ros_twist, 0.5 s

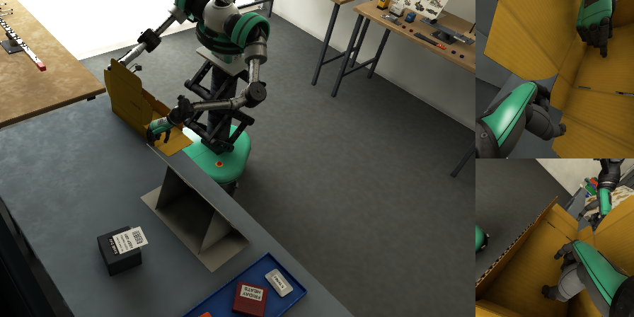R 565 10 817, 0 1 -100, 0 100 1, 42, tips 15 8 124, 15 86 125, 6 43 74, -10 41 66, -21 39 59. L 620 239 844, 4 -3 -100, -76 65 -5, 32, tips 15 -14 125, 15 -80 125, 6 -43 74, -10 -40 66, -22 -39 59. Base. Camera 1421 1293 2059, -57 -43 -70, -69 71 12

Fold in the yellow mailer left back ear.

right_twist: {linear: {x: 0.000, y: 0.000, z: 0.000}, angular: {x: 0.00, y: 0.00, z: 0.00}}
right_gripper: {position: 0.027}
right_thumb: {thumb_x: 0.004, thumb_y: 0.002, thumb_z: 0.002}
right_index: {index_x: 0.000, index_y: 0.000, index_z: 0.000}
right_middle: {middle_x: 0.000, middle_y: 0.000, middle_z: 0.000}
right_ring: {ring_x: 0.000, ring_y: 0.000, ring_z: 0.000}
right_little: {little_x: 0.000, little_y: 0.000, little_z: 0.000}
left_twist: {linear: {x: -0.105, y: -0.066, z: -0.007}, angular: {x: -0.16, y: -0.21, z: 0.23}}
left_gripper: {position: 0.032}
left_thumb: {thumb_x: 0.000, thumb_y: 0.000, thumb_z: 0.000}
left_index: {index_x: 0.000, index_y: 0.000, index_z: 0.000}
left_middle: {middle_x: 0.000, middle_y: 0.000, middle_z: 0.000}
left_ring: {ring_x: 0.000, ring_y: 0.000, ring_z: 0.000}
left_little: {little_x: 0.000, little_y: 0.000, little_z: 0.000}
cmd_vel: {linear: {x: 0.000, y: 0.000}, angular: {z: 0.000}}
